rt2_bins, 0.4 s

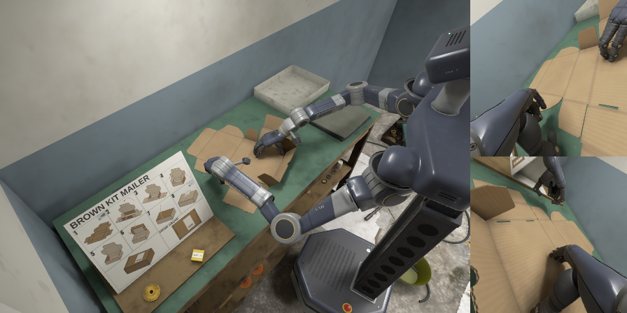R 541 -28 844, 2 1 -100, 78 62 2, 96, tips 15 -13 122, 21 106 124, 4 109 123, -12 108 121, -28 106 101. L 653 224 874, 6 -6 -100, -81 58 -8, 29, tips 16 -17 107, 16 -77 107, 6 -43 75, -10 -40 66, -22 -39 60. Base. Camera 159 822 1840, 38 -56 -74, -83 -55 -1

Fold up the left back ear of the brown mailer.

0 128 128 128 128 128 128 0 128 130 128 128 127 129 128 128 128 128 128 128 128 128 128 128 125 94 128 128 128 179 128 128 128 128 128 128 128 128 128 128 128 128 128 128 128 128 128 128
